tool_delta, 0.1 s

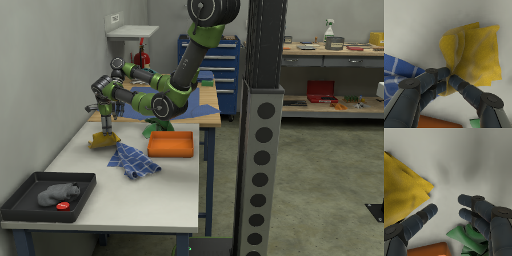R -360 580 1629, 0 100 0, 18 0 98, 30, tips 0 -24 145, 12 23 147, -12 23 147. L -371 597 1456, 0 100 0, -24 0 97, 0, tips 0 10 146, 12 -6 148, -12 -6 147. Base. Camera 686, 0 37 93, 100 -1 0

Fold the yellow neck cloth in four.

R500500500500500500501t500500500i500500500m500500500 L495507480500500510500t500475486i500520490m500519490 B500500500
